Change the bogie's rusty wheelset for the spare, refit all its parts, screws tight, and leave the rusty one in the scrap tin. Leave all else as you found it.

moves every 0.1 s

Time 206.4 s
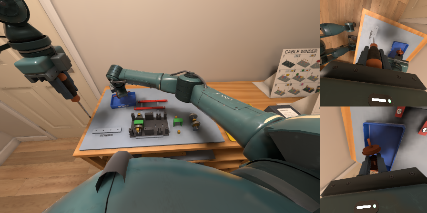C547 R441605374476587544541550424019e524555323 L427557319500600500485500599029e382513259 E482547

hold
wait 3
R499507501
R499515502
R500520503
R500520503
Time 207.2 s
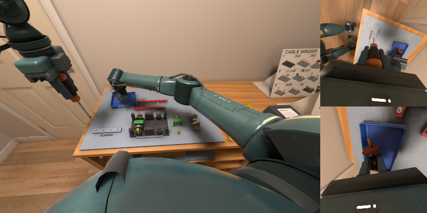C547 R441611375476587544541550424019e523557322 L427558319500600500485500599029e383513259 E482547

R500516502
R500509500
R500504500
R500501499
hold
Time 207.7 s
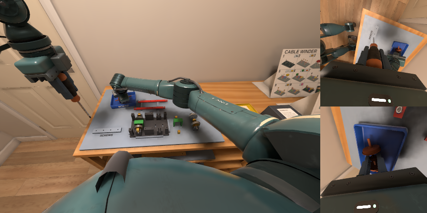C547 R440615376476586545541551424019e522559321 L427557319500600500485500599029e382513259 E482547

hold
R500499500500500500500
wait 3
R500500500500500500511
hold
hold
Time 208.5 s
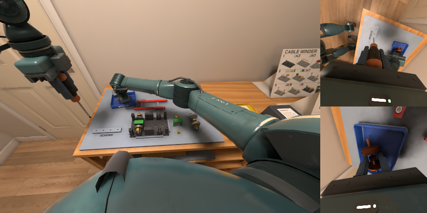C547 R440615376476586544541550424030e522559321 L427557319500600500485500599029e382513259 E482547

hold
hold
R502495497
R504487493
R506473488
